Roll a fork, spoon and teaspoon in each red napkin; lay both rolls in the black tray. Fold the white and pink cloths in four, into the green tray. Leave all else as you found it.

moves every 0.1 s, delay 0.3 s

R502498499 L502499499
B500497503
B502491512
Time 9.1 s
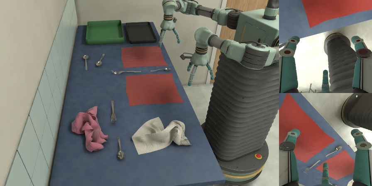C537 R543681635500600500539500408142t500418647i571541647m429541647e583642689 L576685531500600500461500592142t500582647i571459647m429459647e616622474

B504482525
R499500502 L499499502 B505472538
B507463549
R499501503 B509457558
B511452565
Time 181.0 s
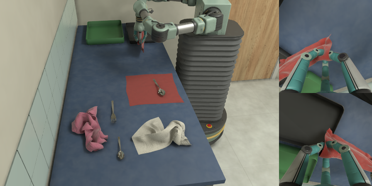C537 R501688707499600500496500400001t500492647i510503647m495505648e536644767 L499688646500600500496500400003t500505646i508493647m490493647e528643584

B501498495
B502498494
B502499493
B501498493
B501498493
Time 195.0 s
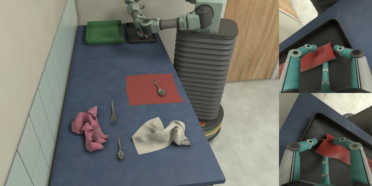C537 R502708779542591505512500401050t500467647i529516646m472516646e547642785 L510708718542591506513500401051t500533647i529483646m471483646e513661650

R500492499 L496481497500501504500
R499490499500500502500 L494474495500501506500
R499490498500500502500 L494474494500502506500
R499490498500500502500 L493475493500502506500
R499490499500500502500 L493477492500504506500
R498489499500500502500 L492481489500506505500
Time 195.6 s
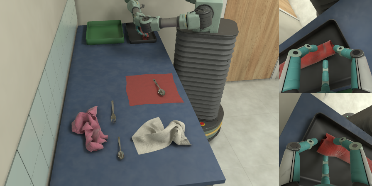C537 R501706779540591505512500401050t500467647i529516646m472516646e547641785 L508702717537593505512501401051t500533647i529483646m471483646e512657649

R498488499499500503500 L492485484501508504500
R498487499499500503500 L491489479501510503500
R498487499500500503500 L491492476502512503500
R498486499500499503500 L490494474502514503500
R498485498500499503500 L489494472502515503500
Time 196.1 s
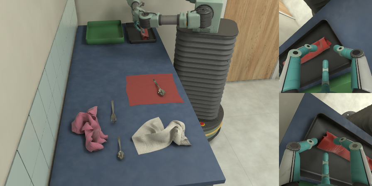C537 R500702779537593504512500401050t500467647i529516646m472516646e548638786 L504693713530595503503502400051t500533647i529483646m471483646e510649646

R499485497499499504500 L489494470502516503500
R500486495499500504500 L488494468502516503500
R501487493499499504500 L488493467502517503500
R502487490500499505500 L487493466502518503500
R503488488500498505500 L487493465502519503500e500491475
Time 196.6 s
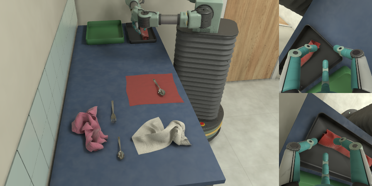C537 R498696778532595504514500401050t500467647i529516646m472516646e549635787 L498691701526597500480505402051t500533647i529483646m471483646e508644636

R505489486499498505500 L486493464503519503500
R506490484499497505500 L486493464503519504500
R506490484499497505500 L486492463503519504500
R506490483499497505500e503505504 L487493463502519504500
R506491483498497505500e503506504 L486493464502519504500
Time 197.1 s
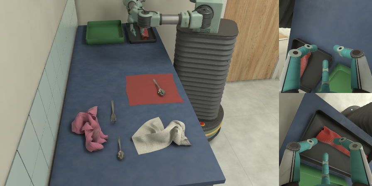C537 R499691773524597504516500401050t500467647i529516646m472516646e553633792 L490688683519598497449507414051t500533647i529483646m471483646e508638621

R507492483498497505500 L486494465502519503500
R507492484499498505500 L487494466502519503500
R506491484499498505500 L487493466502518503500
R506491485499497504500 L488493467502517504500
R506492486499497504500 L488493469502516504500
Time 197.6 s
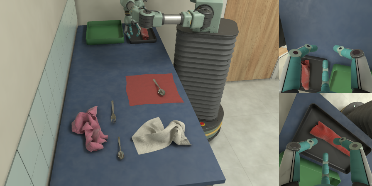C537 R501688766516599503521500402050t500467647i529516646m472516646e555634795 L484686668513599496427507432051t500533647i529483646m471483646e509634610

R506492487499498504500 L489494471502515503500
R505493488499498504500 L490494473502515503500
R505493488499498504500 L490495474502514502500
R505494489499498503500 L491495476502513502500
R504494490499498503500 L492495478501512502500
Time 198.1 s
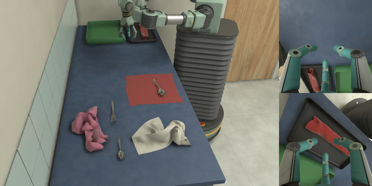C537 R503684760509600502524500403050t500467647i529516646m472516646e556634796 L478683654507600497412505453051t500533647i529483646m471483646e513630598

R504494491499498503500 L493495479501511503500
R504495491499498503500 L493495481501510502500
R504495492499499503500 L494496482501510502500
R504495492499499502500 L494496483501509502500
R504495493499499502500 L494496483501509502500
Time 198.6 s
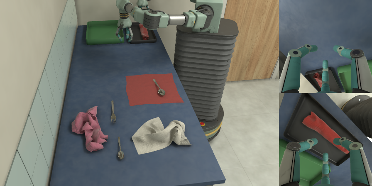C537 R504682755504600501528500404050t500467647i529516646m472516646e557634797 L473682643503600498404502472051t500533647i529483646m471483646e516628591

R504495493500499502500 L495496484501508502500
R503497495500499502500 L497497490
hold
hold
hold
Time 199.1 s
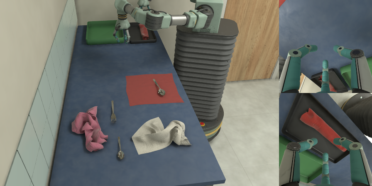C537 R505680751500600500529500404050t500467647i529516646m472516646e557634797 L470681636500600500401500486051t500533647i529483646m471483646e519627585

hold
R501498500
L502498501
L502498502
hold
hold
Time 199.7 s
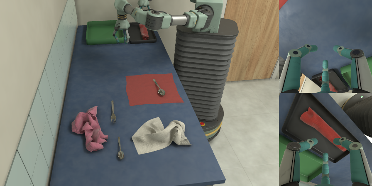C537 R505680751500600500530500405050t500467647i529516646m472516646e557634797 L470680635500600500401500487051t500533647i529483646m471483646e519626585

hold
hold
B499504500
B497510500
B494518500
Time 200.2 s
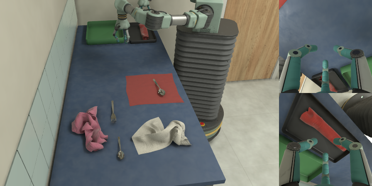C537 R505680751500600500530500405050t500467647i529516646m472516646e557634797 L470680636500600500401500487051t500533647i529483646m471483646e519626585

B492526500
B490534500
B488540500
B486546500
B484551500
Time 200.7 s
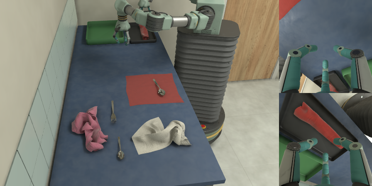C537 R506680742500600500530500404050t500467647i529516646m472516646e558634790 L471680627500600499401500487051t500533647i529483646m471483646e520626577

B482556500
B481559500
B480563501
B480566501
B479568500
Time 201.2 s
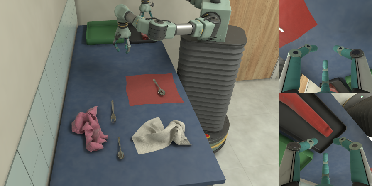C537 R508680714500600500530500405050t500467647i529516646m472516646e560634763 L473680599500600499401500487051t500533647i529483646m471483646e522626551

B479568500
B479568500
B479567501
B479565500
B481563500
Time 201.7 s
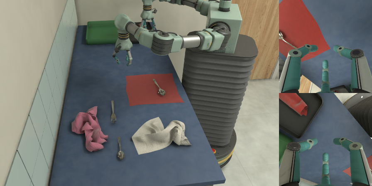C537 R511680675500600500530500405050t500467647i529516646m472516646e563634726 L476680560500600500401500487051t500533647i529483646m471483646e525626513

B482559500
B483555501
B484550501
B486544500
B488538500
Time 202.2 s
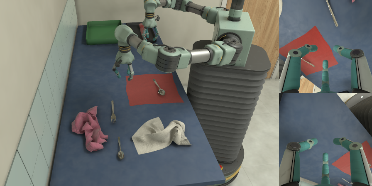C537 R514680639500600500530501405050t500467647i529516646m472516646e566634689 L479680524500600500401500486051t500533647i529483646m471483646e528626477

B490531500
B493524500
B495517500
B497510500
hold
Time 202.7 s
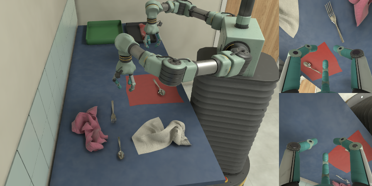C537 R516680617500600500530501405050t500467647i529516646m472516646e568634665 L481680502500600500401500486051t500533647i529483646m471483646e530626453

hold
hold
hold
hold
L499502498t500497500i498501500m502502500
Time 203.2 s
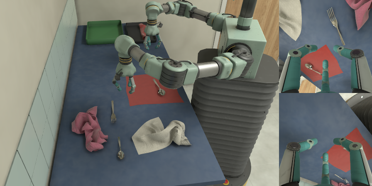C537 R516680614500600500530500405050t500467647i529516646m472516646e568634660 L481680499500600500401500486051t500533647i529483646m471483646e530626448

L496506498t500495500i496502500m504502500
L492512498m504502500
L489517497t500499500i500500501m501500500
L484524495t500494498i493504498m507504498
L480530493t500499500i498501500m501501500
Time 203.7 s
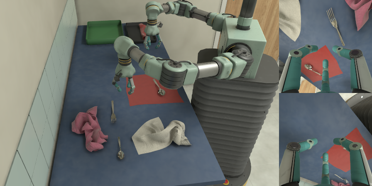C537 R516680614500600500530500405050t500467647i529516646m472516646e568634660 L480682498500600500401500486045t500529647i527485646m473485646e530627448

L476534491t500495499i494503498m505503498
L475537491t500502501i502499501m498499501
L478538492i502499501
L483537494
L491532496
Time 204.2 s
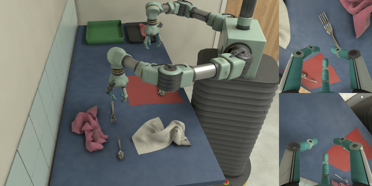C537 R516680614500600500530500405050t500467647i529516646m472516646e568634660 L471695495500600500401500486034t500525646i522487645m478487645e528634452

L497526499
L501519500
L501513500
L501507500
hold
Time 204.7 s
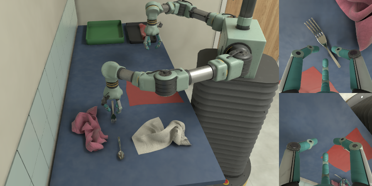C537 R516680614500600500530500405050t500467647i529516646m472516646e568634660 L465711493500600500401500486039t500527647i524486647m476486646e525643457

hold
hold
Lt500496500i497502500m503502500
L502498500t500495500i496503500m504502500
Lt500495500i496503500m504502500
Lt500495500i496502500m504502500
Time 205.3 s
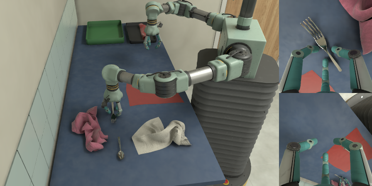C537 R516680614500600500530500405050t500467647i529516646m472516646e568634660 L465714493500600500401500486039t500527647i524486647m476486646e525645457

Lt500495500i496502500m504502500
Lt500495500i496502500m504503500
Lt500495500i496502500m504503500
Lt500495500i496502500m504503500
Lt500495500i496503500m504502500
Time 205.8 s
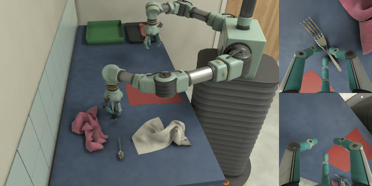C537 R516680614500600500530500405050t500467647i529516646m472516646e568634660 L465714493500600500401500486023t500518647i518490647m482490647e525645457

Lt500495500i495503500m504502500
Lt500500499i495503500m505503500
Li495503500m505503500
Lt500501499i495504499m505504499
Li495504499m505504499
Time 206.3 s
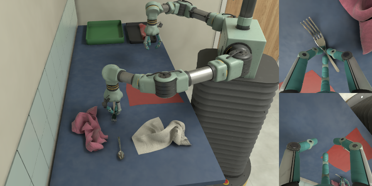C537 R516680614500600500530500405050t500467647i529516646m472516646e568634660 L465714493500600500401500486013t500513647i513492647m487492647e525645457

Li495504499m505504499
Li496503500m505503500
Lt500496498i496502497m504503497
Lt500491496i490506493m510506493
Lt500487494i485509489m515509489
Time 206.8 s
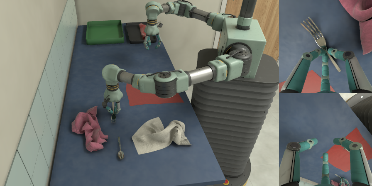C537 R516680614500600500530500405050t500467647i529516646m472516646e568634660 L465714493500600500401500486005t500516647i507496648m493495648e525645457

Lt500486494i484509489m515509489
Lm515509489
L501499500
L500499500
hold
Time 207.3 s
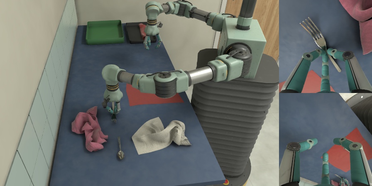C537 R516680614500600500530500405050t500467647i529516646m472516646e568634660 L465714493500600500401500486002t500514646i505497646m494496646e525645457

L500498500
L500498500
L499498500
hold
L499498500
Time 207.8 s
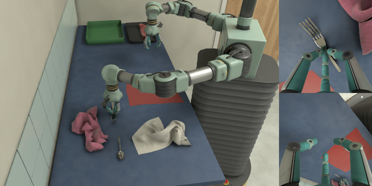C537 R516680614500600500530500405050t500467647i529516646m472516646e568634660 L464714493500600500401500486002t500514647i505497646m494496646e525645458

hold
L500498500
hold
hold
hold
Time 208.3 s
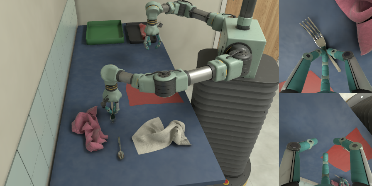C537 R516680614500600500530500405050t500467647i529516646m472516646e568634660 L463714493500600500401500486002t500514647i505497646m494496646e525645459

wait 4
L501499499
hold
hold
L502498500
hold
hold
L502495500
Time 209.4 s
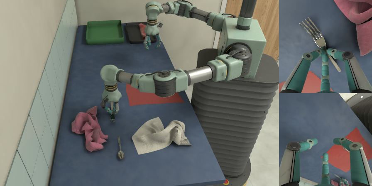C537 R516680614500600500530500405050t500467647i529516646m472516646e568634660 L463714493500600500401500486002t500514647i505497646m494496646e525645459

L502491500
L501486500
L501483500t500487493
L502482501
L502482501
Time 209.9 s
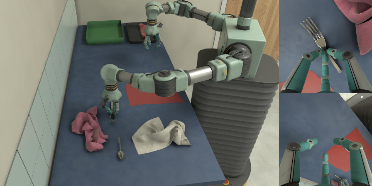C537 R516680614500600500530500405050t500467647i529516646m472516646e568634660 L463713493500600500401500486002t500514647i505497646m494496646e525645459

L502484500
L502487500
L502491500
hold
L501498500
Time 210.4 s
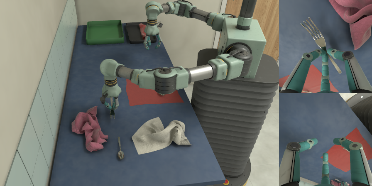C537 R516680614500600500530500405050t500467647i529516646m472516646e568634660 L463705493500600500401500486002t500514646i505496646m494496646e525640458

hold
hold
L508495506
L514492512500499500500
L519489517
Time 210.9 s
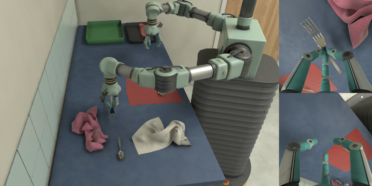C537 R516680614500600500530500405050t500467647i529516646m472516646e568634660 L463704493500600500401500486002t500514646i505496646m494496646e525639458

L521490519501498500500
L524491521
L527494523500498500500
L530496526500498500500
L533498528
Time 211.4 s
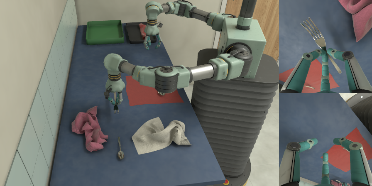C537 R516680614500600500530500405050t500467647i529516646m472516646e568634660 L468701498500600500401500485002t500514646i505496646m494496646e526638456

L537498531500498499500
L539498533500498499500
L541498536500497500500
L542499537
L543499538500498500500
